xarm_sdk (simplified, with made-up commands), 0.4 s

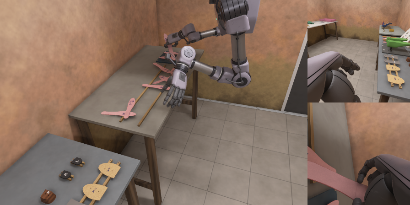R 381 -434 957, 34 -51 -79, 92 37 16, 17, tips 15 24 108, 23 68 109, 5 44 65, -12 42 58, -27 39 53. L 328 399 1053, 58 21 -79, 27 -96 -5, 96, tips 15 12 123, 26 -105 124, 5 -106 125, -16 -106 122, -40 -102 103. Base. Camera 209 1226 1628, 17 -79 -58, -99 -14 -9
right.set_servo_cartesian([380.6, -434.2, 956.8, 168.9, 36.6, 105.3])
right.set_gripper_position(146)
right.move_thumb(14.9, 24.4, 107.7)
right.move_index(22.8, 67.7, 109.2)
right.move_middle(5.0, 44.2, 65.4)
right.move_ring(-11.6, 41.7, 58.2)
right.move_little(-27.5, 39.1, 53.0)
left.set_servo_cartesian([327.8, 398.9, 1052.7, -176.1, -37.7, 13.6])
left.set_gripper_position(850)
left.move_thumb(15.0, 12.0, 123.1)
left.move_index(25.9, -105.4, 124.4)
left.move_middle(5.0, -106.2, 125.3)
left.move_ring(-16.1, -106.4, 121.7)
left.move_little(-39.7, -102.0, 103.2)
base.move(0.0, 0.0, 0.0)

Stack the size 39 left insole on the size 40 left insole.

right.set_servo_cartesian([381.3, -433.8, 956.9, 168.8, 36.6, 105.2])
right.set_gripper_position(129)
right.move_thumb(14.6, 25.3, 107.1)
right.move_index(22.8, 65.0, 108.0)
right.move_middle(5.0, 44.2, 65.3)
right.move_ring(-11.6, 41.7, 58.6)
right.move_little(-27.3, 39.4, 53.6)
left.set_servo_cartesian([328.3, 399.3, 1053.0, -176.1, -37.7, 13.5])
base.move(-22.3, -41.9, 0.0)
